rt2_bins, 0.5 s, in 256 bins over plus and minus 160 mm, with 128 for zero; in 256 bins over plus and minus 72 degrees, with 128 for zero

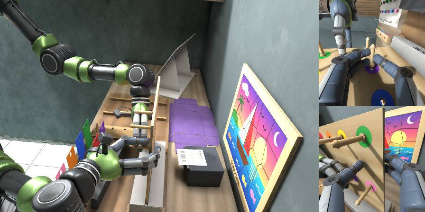R 636 -394 228, 91 41 0, 41 -91 0, 31, tips 0 -25 145, 12 24 147, -12 23 146. L 623 -306 165, -6 -97 -25, 5 25 -97, 4, tips 0 11 145, 12 -10 146, -12 -10 146. Base. Camera 565 -845 614, 16 85 -50, 99 -13 9

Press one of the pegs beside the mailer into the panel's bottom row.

0 128 128 128 128 128 128 194 128 128 128 128 128 128 128 128 128 133 127 127 128 127 129 255 128 128 128 128 128 128 128 128 128 128 128 128
